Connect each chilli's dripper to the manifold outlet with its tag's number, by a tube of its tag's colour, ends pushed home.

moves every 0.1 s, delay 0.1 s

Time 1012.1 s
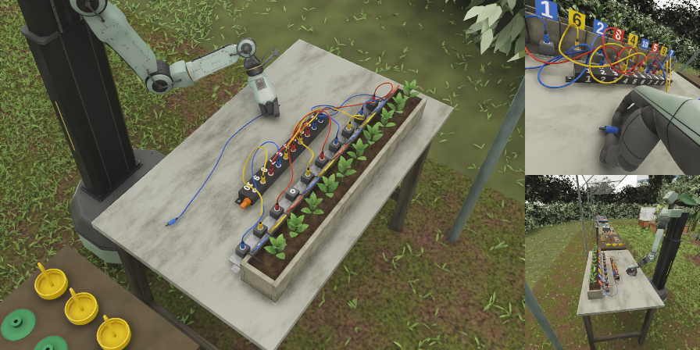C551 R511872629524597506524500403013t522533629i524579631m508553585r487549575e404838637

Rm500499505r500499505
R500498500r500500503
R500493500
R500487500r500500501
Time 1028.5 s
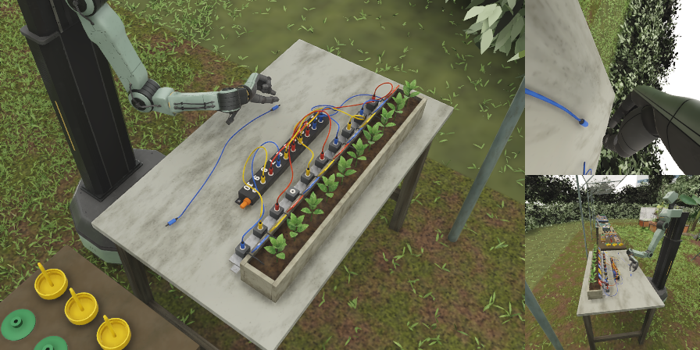C551 R509853629581550532465498593006t519538648i521574650m508552590r487548580e401839613

R502509496500478501500
R501516499500489502500
R500518501
R499510501
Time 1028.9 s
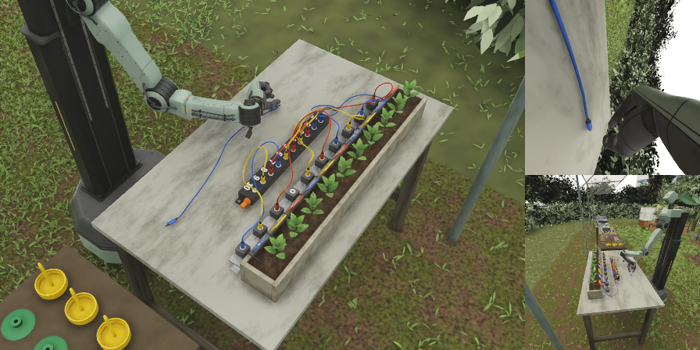C551 R509859629570550552442497581006t519538648i521574650m508552590r487548580e411833609

R499503500499500500500
hold
hold
R501506500501500499500
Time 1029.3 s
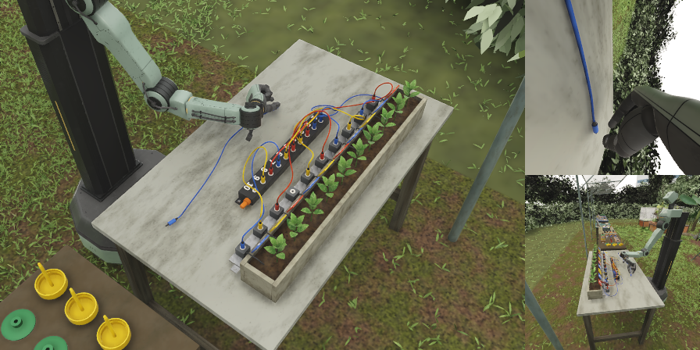C551 R509861629570550551442498581006t519538648i521574650m508552590r487548580e410833609

R501513500502499498500
R500516499503499497500
R500515499502499497500
R499513500501500498500
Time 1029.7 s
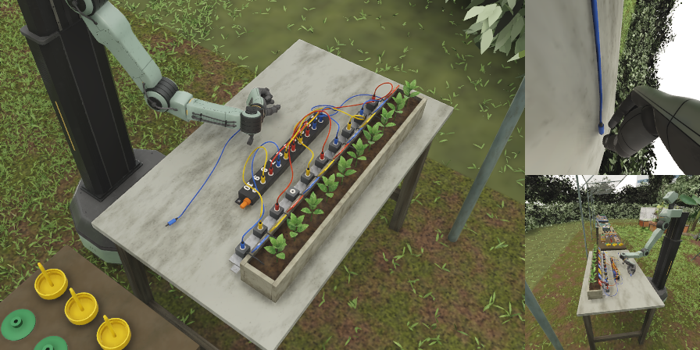C551 R510867629571545554440497580006t519538648i521574650m508552590r487548580e411833608

R500510500t500501500i500498500
R500506500
R500503500t501505499i501494498m500500498r500500498
Rt502509498i502490497m500499496r500500496
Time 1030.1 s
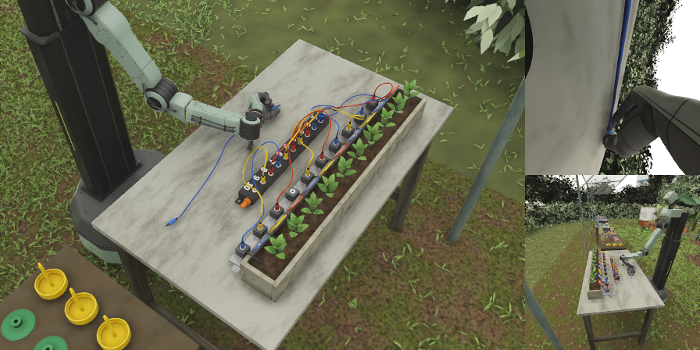C551 R509869629571544554441497580005t519539648i521574651m508552590r487548580e410833608

Rt502510497i502488496
Rt501507498i502489497m500500496r500500496
Rm500500496r500500497
R500502499m500500496r500500497
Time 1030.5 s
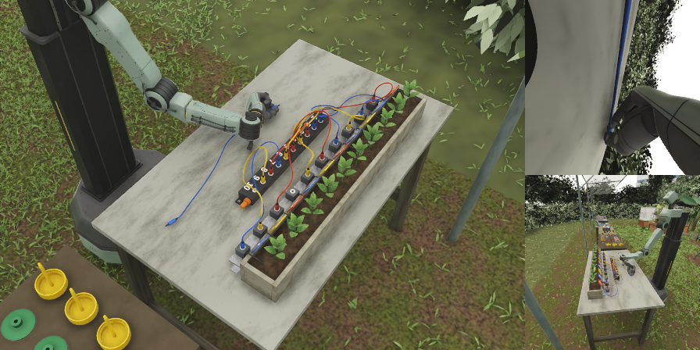C551 R509869629571544554441497580000t520544647i521572650m508552585r487549575e410833608

R500500499m500500496r500500497
R500497500m500500496r500501497
R500494500m500500496r500501497
R500489500t500503500i500495499m500500496r500501497
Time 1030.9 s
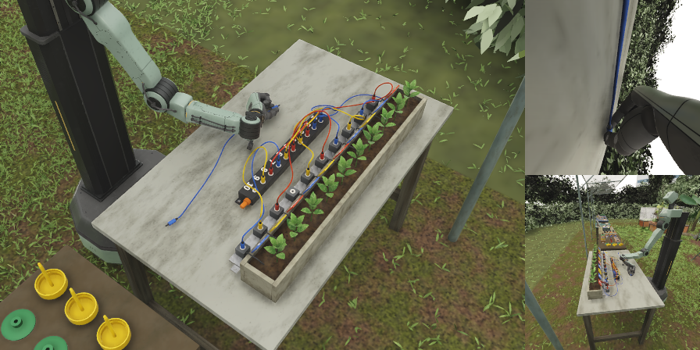C551 R509868629571545554441497581000t520543647i522570650m508552580r487549571e410833608

R500485500t500501500i500498500m500501498r500501498
R500483500m500501500r500501500
R500483500m500501502
R500490500t501504499i501496499m500500502r500500502
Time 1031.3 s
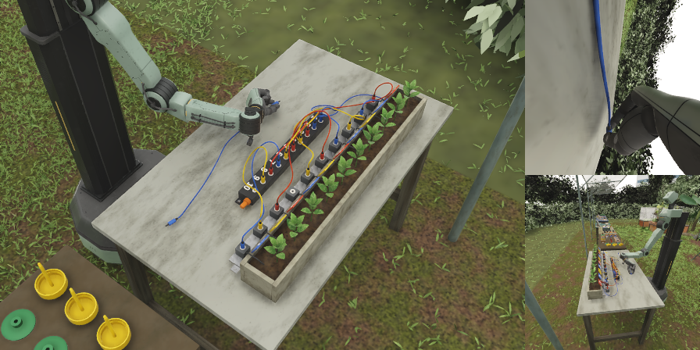C551 R509860629571545554441498581001t519542648i522571650m508553578r487550570e410833608

R500497500m500500502
hold
Ri500497499r500500501
R500498498t500504499i500496499
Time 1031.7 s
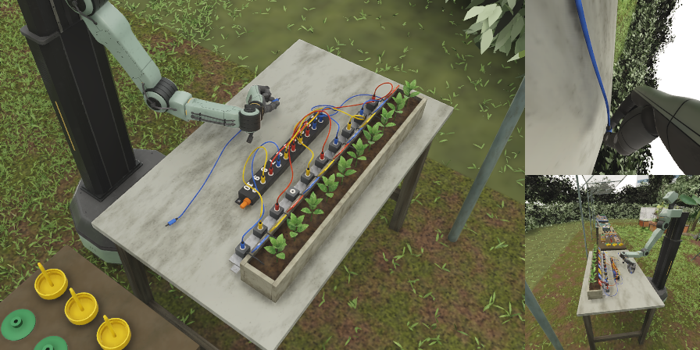C551 R509860629571545554441497580001t520542648i522570650m508553580r487550571e410833608

R497492489500501500500t500505499
R494485480500503500500m500500499r500500499
R493485480500512500500i501495498
R493487485500520500500
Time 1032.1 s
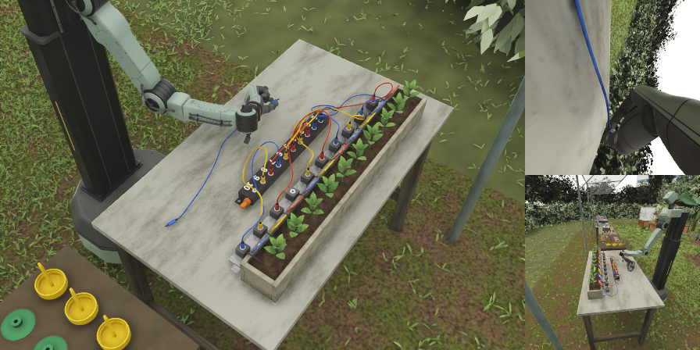C551 R508855622575545548448498585000t520543648i521570650m508553580r487550571e406835607

R493488488500525500500t501507498i501493498m500500499r500501499
R493487489499528501500t501508498i501492498m500500498r500501498
R493486488499530501500t501510497i501490497m500501497
R494486487500531501500t502511497i502489497r500501498
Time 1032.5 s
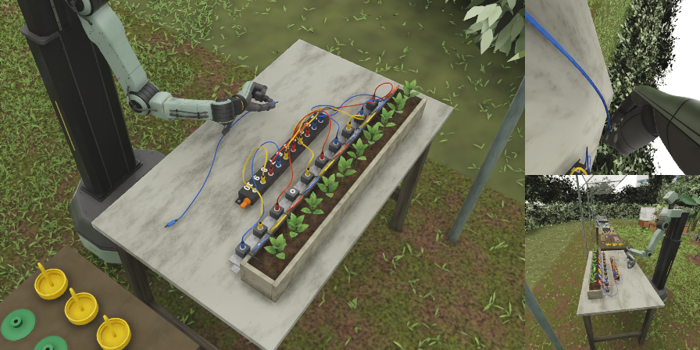C551 R505849615587547512487498599000t520543648i521570650m508553578r487551569e389843615

R495486486500531502500t502512496i502488496
R496486487500531503500m500500499
R497486487500530504500t501512496
R497487488501528504500
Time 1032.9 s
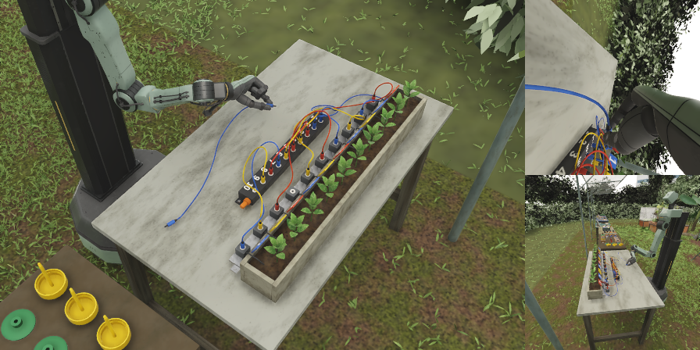C551 R503842606579553468538499592000t520543648i522569650m508554576r487552568e377846623

R498488488502526503500t501510497i502490497
R499488487502526504500t501511496i502489496
R499488487503526505500
R499488486504527505500
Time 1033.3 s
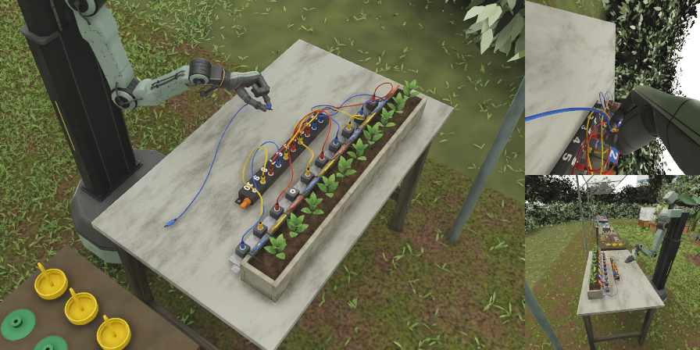C551 R501838600560558446568499574000t520543648i522569650m508554576r487552568e378846625

R500488484505528505500
R500489482506529505500
R499490480507530505500
R499490478509530505500
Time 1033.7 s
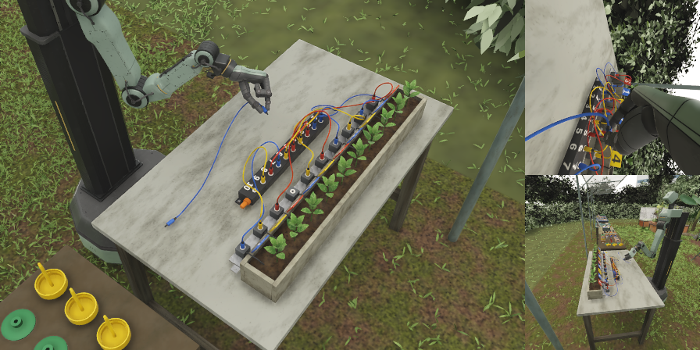C551 R499832590524569432595499532000t520543648i522569650m508554576r487552568e389844625

R499491477510530504500
R498492476511530503500
R498494476512529501500
R497495475512529500500
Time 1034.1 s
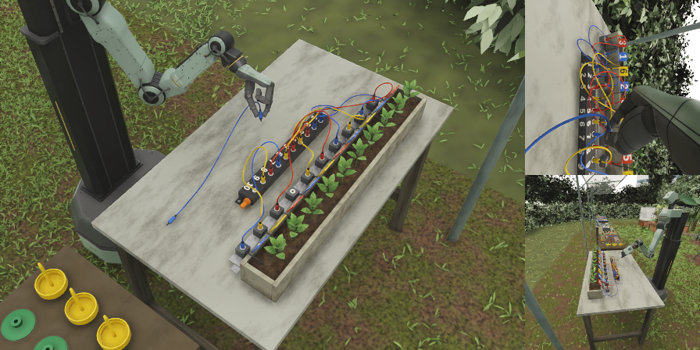C551 R497830581496580439600499493000t520543648i522569650m508554576r487552568e405838623

R496495473513529499500
R495496473513529497500
R494497473513528495500
R494497473513527493500
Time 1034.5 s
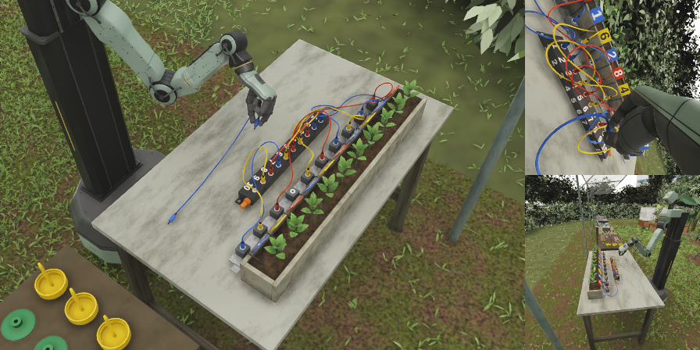C551 R494829570478590463587500450000t520543648i522569650m508554576r487552568e415832617

R493497473512527491500t502511497i501490497
R492497473511527489500t501507498i500494498r500500499
R491498473509526485500t501505499i500496499r500499500
R490499474508525483500t501506499i501495499m500500501
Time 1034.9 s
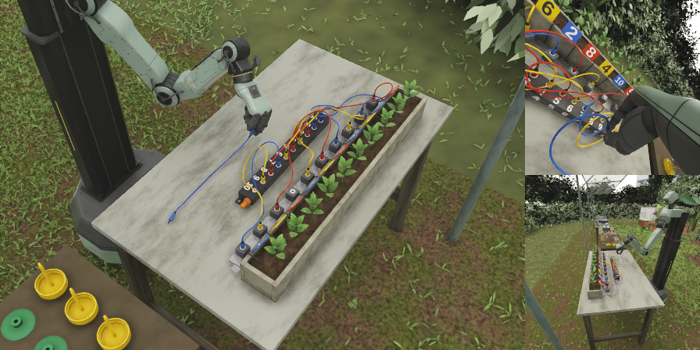C551 R491828559486598488559499419000t520543648i521570650m508554576r487552567e418829609

R490499475508525483500t501505499
R491500475508526484500i501495499r500500501
R491502474507526485500m500499502
R492503475506526485500t501506498i501493498r500500501
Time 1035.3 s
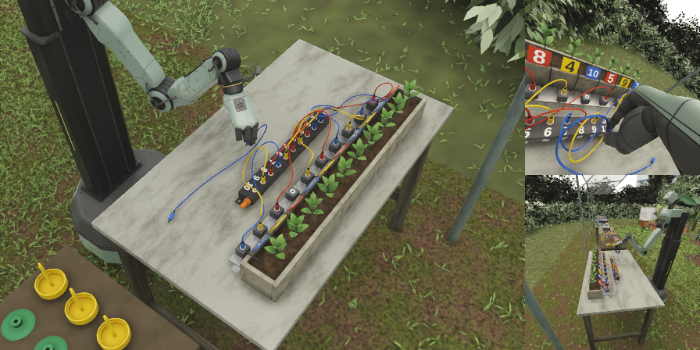C551 R487828548509600501523499403000t520543648i522571651m508554577r487551568e414830604

R493504477504525483500t501507498i501492497m499500500
R493505478501525481500t501509498i501491497m500501499r500500499
R493507478498525481500t501510497i501490497m500501498
R495508479497523482500t502512496
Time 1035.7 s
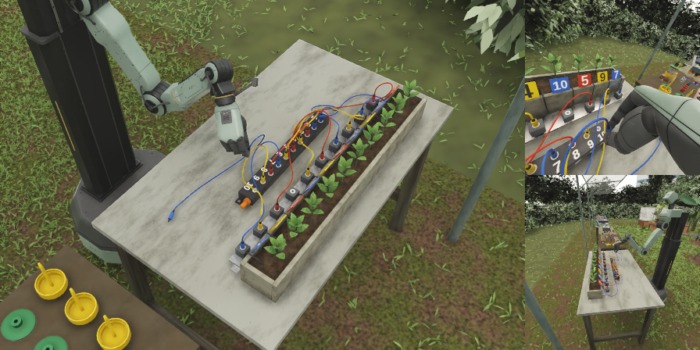C551 R485830538536593496485501401000t520543648i521570650m508554577r487551568e408833603

R497508481496520484500i502489496
R498507484496515488500t501508497i501492497m500500499
R499504492498507494500t501508497i501491497
Rt501505499i501495499
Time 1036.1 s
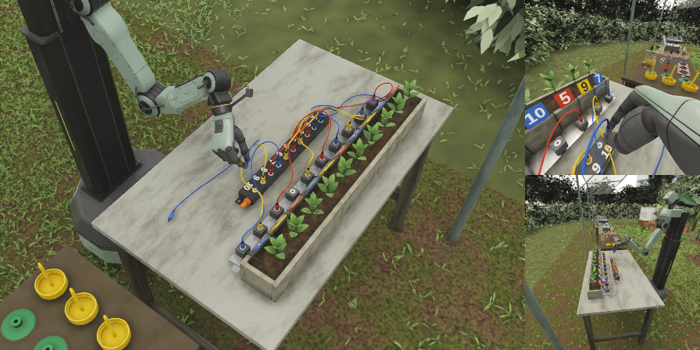C551 R485833531550585482464502407000t520543648i521570650m508554576r487551568e403836605

Rt501505499i501496499m500500501
R500500500500500500500m500499502r500500501
R500500500r500500502
Rm500499502
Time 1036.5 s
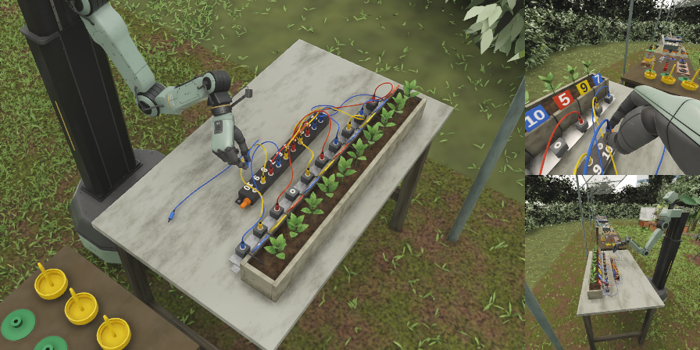C551 R485833530550585482464502407000t520543648i522570650m508553577r487551569e403836605

hold
hold
hold
hold
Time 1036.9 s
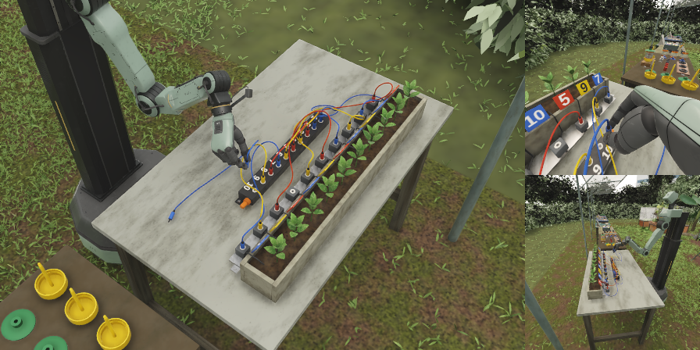C551 R485833531550585482464502407000t520543648i522570650m508553578r487551570e403836605

hold
hold
hold
hold
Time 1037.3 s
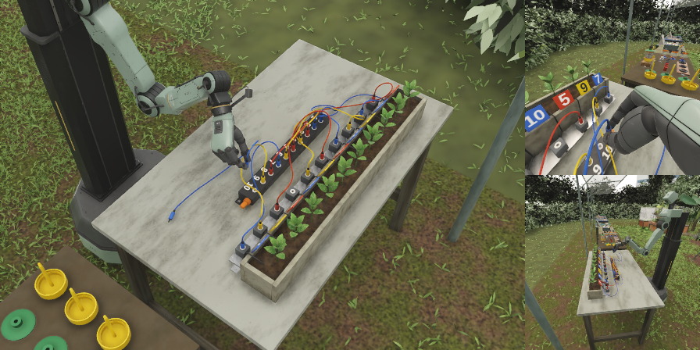C551 R485833531550585482464502407000t520543648i522570650m508553578r487551570e403836605

hold
hold
R506508494501496499500
R512518488502492497500
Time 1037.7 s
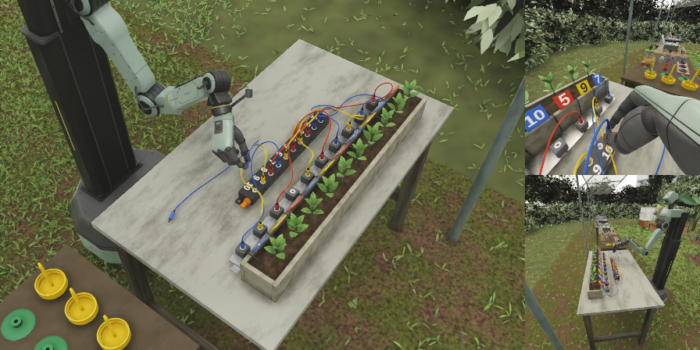C551 R487835529552584485468503405000t520543648i522570650m508553578r487551570e403836605

R512526488502489496500i500494498
R508530490502488497500t501507498i500493498m500501499
R503531495501491497500t501508498i501492498r500500499
R501529499501494497500t501510497i501491497m500501498r500500498
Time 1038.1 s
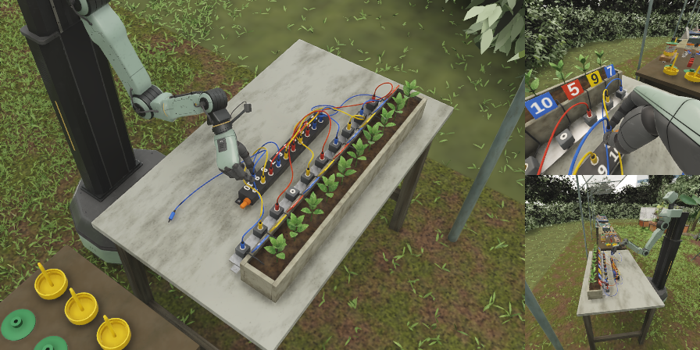C551 R490848526557582496482507402000t520543648i521570650m508554577r487551569e397838604

R500524500t502511497i502490497
R500518500t502512496i502488496
R499510500t500509497m500500499
R500503500t500505499i501492498
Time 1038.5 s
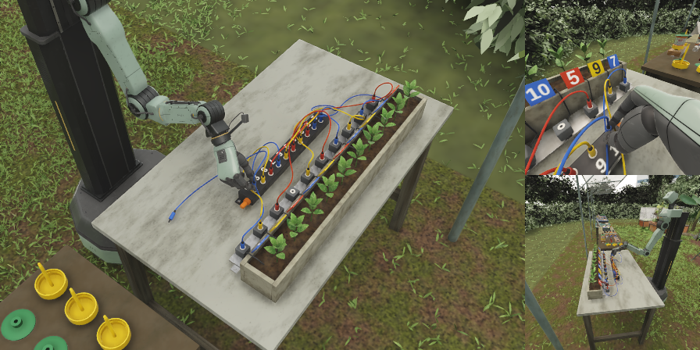C551 R490854526557582497484508402000t520543648i522570650m508554576r487551568e394840606

R503499499t500504499i501494498m500500501
R507499499r500500501
R508500499m500499502r500500502
R508500499
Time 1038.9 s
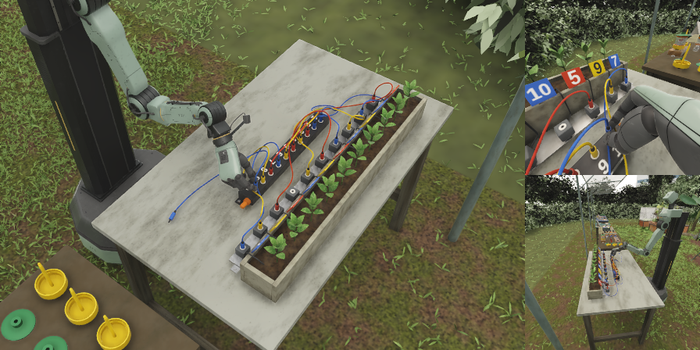C551 R493854525557582497484507402000t520542649i522569650m508554577r487551569e396839605

R508500499
R507500499
R504500499
hold
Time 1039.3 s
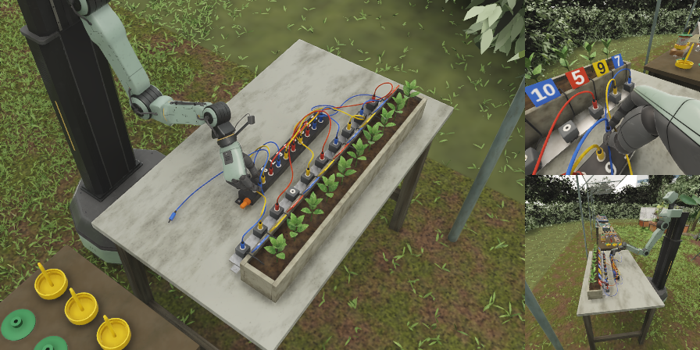C551 R495854525557582497484508402000t520542649i522569650m508553578r487551570e398838604

R496499501
R491499502
R490499502
R491499502
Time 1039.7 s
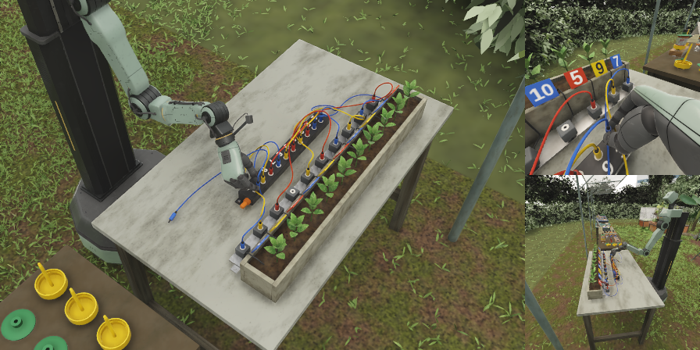C551 R493854526558582497484507402000t520542649i522569650m508553578r487551570e396839605

hold
hold
R500499500
hold
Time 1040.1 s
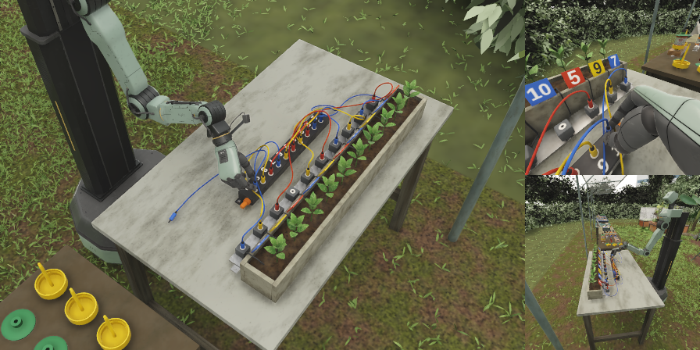C551 R491854526558582497484508402000t520542649i522569650m508553578r487551570e395839605

hold
hold
hold
hold
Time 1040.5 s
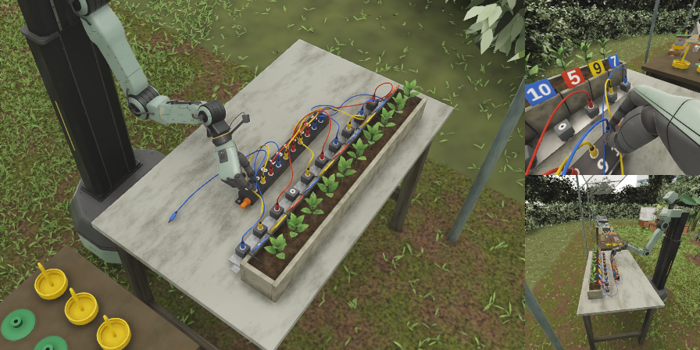C551 R491854526557582497484508402000t520542649i522569650m508553578r487551570e395839605

hold
R500500500
hold
R500501499501500501500
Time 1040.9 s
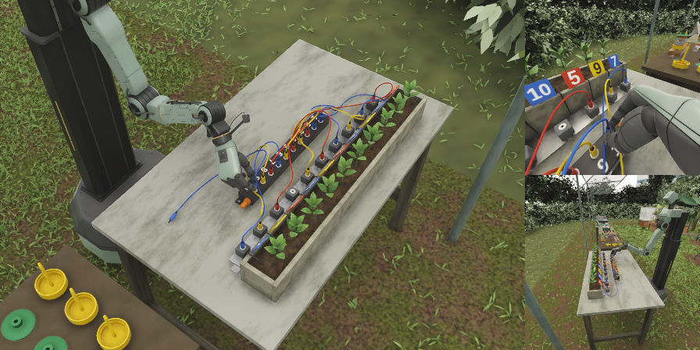C551 R491854526557582497484508402000t520542649i522569650m508553578r487551570e395839605

hold
R499503499501500500500
R499505499
R500505500
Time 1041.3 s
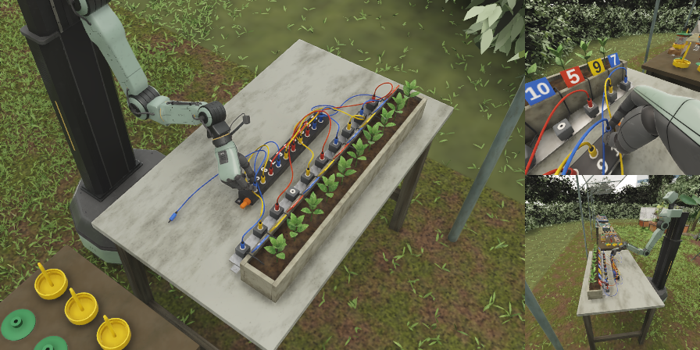C551 R491855526557582498484509402000t520542649i522569650m508553578r487551570e395839605

R500504500
Rt500507498i501493498
Rt500508498i501492498m500501499r500500499
Rt500510497i501490497
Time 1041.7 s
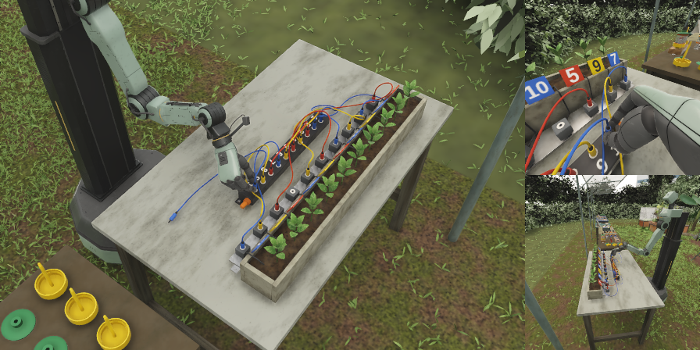C551 R491856526557582498484509402000t520542649i522569650m508553578r487551569e395839605

Rt500511497i501489497r500500498
Rt501513496i502487496m500500499
Rt501514495i502486495
hold
